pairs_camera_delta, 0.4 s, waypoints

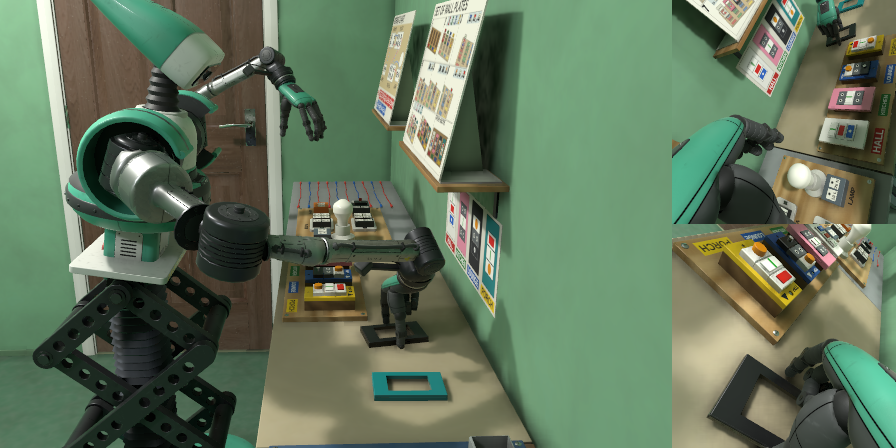R 110 202 1173, -1 96 29, -21 -29 94, 55, tips 15 -1 124, 15 94 125, 6 43 75, -10 40 66, -21 39 60. L -102 -240 1637, 2 96 29, -73 -19 65, 96, tips 15 12 123, 21 -106 124, 4 -106 125, -13 -107 122, -28 -104 102. Base. Camera 546, 0 -96 -29

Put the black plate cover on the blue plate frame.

R: position x=+0 y=+0 z=+0 rotation rx=+0.1 ry=+0.0 rz=+0.0 grip=-12 thumb thumb_x=+0 thumb_y=+8 thumb_z=+0 index index_x=+0 index_y=-9 index_z=+0 middle middle_x=+0 middle_y=+0 middle_z=+0 ring ring_x=+0 ring_y=+0 ring_z=+0 little little_x=+0 little_y=+0 little_z=+0 | L: position x=+0 y=+0 z=+0 | base forward=+0 left=+0 turn_left=+0.0
